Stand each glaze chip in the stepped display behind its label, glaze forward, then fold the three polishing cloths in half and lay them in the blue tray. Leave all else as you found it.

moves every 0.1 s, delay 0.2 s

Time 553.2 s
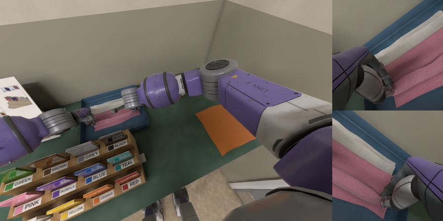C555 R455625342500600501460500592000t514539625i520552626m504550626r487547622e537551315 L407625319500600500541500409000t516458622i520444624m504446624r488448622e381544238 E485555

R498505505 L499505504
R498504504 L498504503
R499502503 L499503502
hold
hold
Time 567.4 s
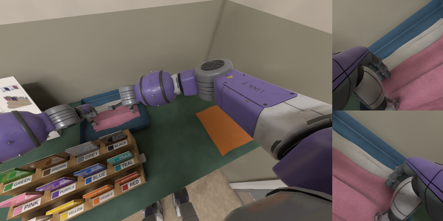C555 R451622346498600503459497591056t515512624i521582626m504583625r488579622e533551314 L407622325499600503541503409046t515483624i521422625m504422625r488427622e383545241 E485555

R499474501 L496473501498500500500t500513501i500488500m500488500r500485500
R499474501499500499500t500498500 L495473502t500508500e497485498
R500478501498500499500 L497478502499500499500e497487498
R500482501 L498483501
R500490500 L498489500
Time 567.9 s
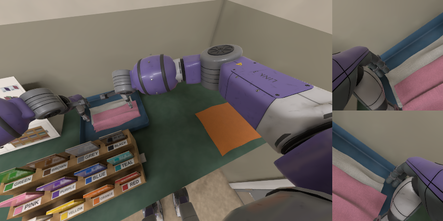C555 R451608346500600501460499591075t515502624i521592626m504592625r488592622e535543317 L405607326500600501541501409074t515498624i521409625m504409625r488409622e381538239 E485555

R499495501
hold
hold
hold
B499499496
B498498488
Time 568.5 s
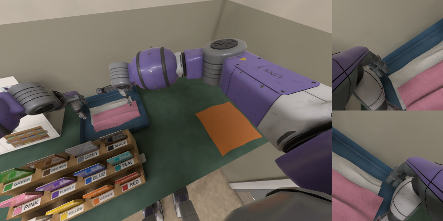C555 R451603346500600500459500591075t515502624i521592626m504592625r488592622e535540317 L405603326500600501541500409074t515498624i521409625m504409625r488408622e380535238 E485555

B496496477
B495493465
B493491455
B491490446
B489489438
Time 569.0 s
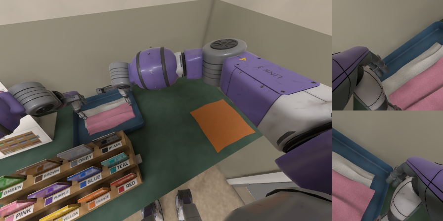C555 R451604347500600500459500591075t515502624i521592626m504592625r488592622e536540318 L405604326500600501541500409074t515498624i521409625m504409625r488408622e380535238 E485555

B488488431
B488487428
B488486425
B487486422
B487486423
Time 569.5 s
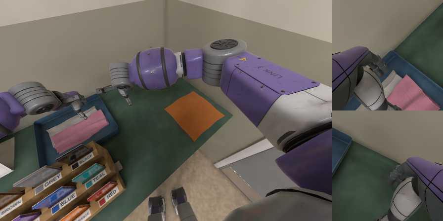C555 R451603346500600500459500591075t515502624i521592626m504592625r488592622e535540318 L405603326500600501541500409074t515498624i521409625m504409625r488408622e380535238 E485555

B487486424
B488487428
B489488435
B490489441
B492491449
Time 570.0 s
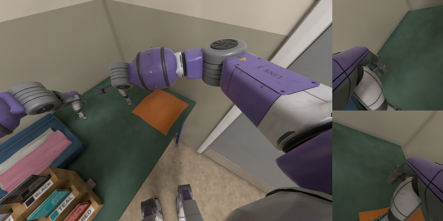C555 R451603346500600500459500591075t515502624i521592626m504592625r488592622e535540317 L405603326500600500541500409074t515498624i521409625m504409625r488408622e380535238 E485555

B493493458
B495494468
B497496479
B498498490
hold
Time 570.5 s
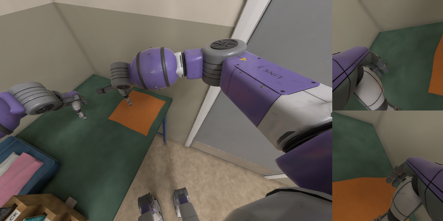C555 R451603346500600500459500591075t515502624i521592626m504592625r488592622e535540318 L405603326500600501541500409074t515498624i521409625m504409625r488408622e380535238 E485555

hold
hold
hold
R502502497500502500500t500502500m500499500r500499500 L502502501500502500500t500497500i500501500m500501500r500501500
R504504492500505500500t500507500i500494500m500493500r500494500 L504504502500505500500t500492500i500506500m500507500r500506500
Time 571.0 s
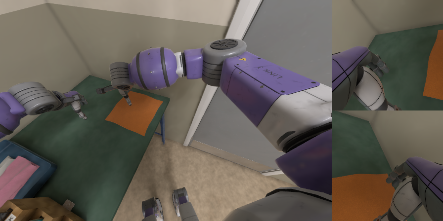C555 R451604346500600500459500591075t515502624i521592626m504592625r488592622e535540318 L405603326500600501541501409074t515498624i521409625m504409625r488408622e380535238 E485555

R507506488500508500500t500512500i500489500m500488500r500488500 L506506503500508500500t500486500i500512500m500512500r500512500
R509508485500511500500t500512500i500489500m500488500r500488500 L507508504500511500500t500487500i500512500m500512500r500512500
R511510481500513500500t500511500i500489500m500488500r500488500 L509510505500514500500t500488500i500512500m500512500r500512500
R512511478500515500500t500510500i500488500m500488500r500488500 L511511506500515500500t500491500i500512500m500512500r500512500
R513512477500516500500t500509500i500489500m500495500r500495500 L511511506500515500500t500501500i500501500m500501500r500506500
